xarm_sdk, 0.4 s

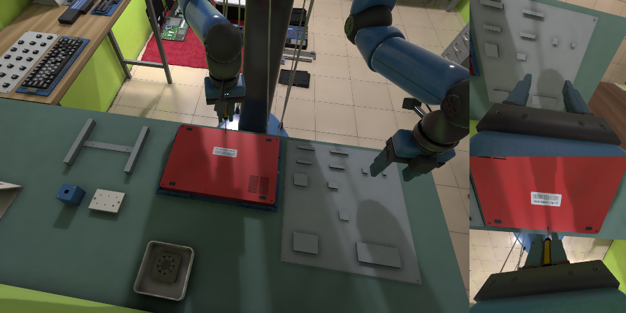R 346 -73 103, 0 0 -100, 26 -96 0, 18. L 473 337 136, 0 1 -100, 0 100 1, 63. Base. Camera 789 14 633, -51 -7 -86, -16 99 2
right.set_servo_cartesian([346.3, -72.9, 102.7, -179.9, 0.1, 15.2])
right.set_gripper_position(159)
left.set_servo_cartesian([472.9, 336.6, 135.9, 179.7, 0.2, 179.9])
left.set_gripper_position(568)
base.move(0.0, 0.0, 0.0)

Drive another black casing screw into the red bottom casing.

right.set_servo_cartesian([345.6, -73.3, 99.4, -179.9, 0.1, 8.7])
right.set_gripper_position(4)
left.set_servo_cartesian([473.0, 336.6, 135.8, 179.7, 0.2, 179.9])
base.move(0.1, 0.0, 0.0)
